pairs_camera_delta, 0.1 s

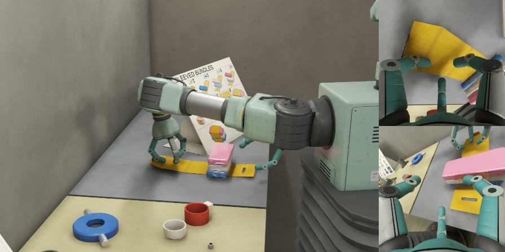R 189 76 1604, -89 44 -14, 17 60 79, 93, tips 0 -54 147, 47 27 147, -47 27 147. L -53 115 1702, 22 94 27, 64 -35 68, 48, tips 0 32 133, 28 -16 133, -28 -16 133. Base. Camera 674, -1 -95 -32

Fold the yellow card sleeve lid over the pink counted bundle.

R: position x=+0 y=+0 z=+0 grip=+1 thumb thumb_x=+0 thumb_y=+0 thumb_z=+0 index index_x=+0 index_y=+1 index_z=+0 middle middle_x=+0 middle_y=+1 middle_z=+0 | L: position x=-22 y=-25 z=-1 rotation rx=+0.4 ry=-0.8 rz=+2.9 grip=+1 thumb thumb_x=+0 thumb_y=+0 thumb_z=+0 index index_x=+0 index_y=+0 index_z=-1 middle middle_x=+0 middle_y=+0 middle_z=+0 | base forward=+0 left=+0 turn_left=+0.0
